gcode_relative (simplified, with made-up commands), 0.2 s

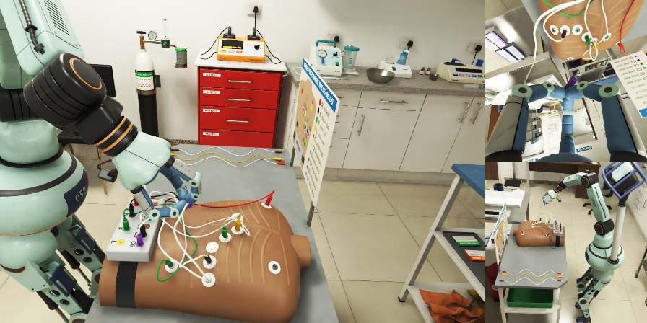R 476 -387 286, 63 7 -78, 54 67 50, 0, tips 0 -9 132, 7 2 130, -5 6 134. Base. Camera 538 -828 631, 5 86 -50, 100 -2 6

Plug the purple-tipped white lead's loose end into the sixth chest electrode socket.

G91 G1 X8.5 Y-18.5 Z-41.5 A-1.0 B-1.8 C0.0 S0.0
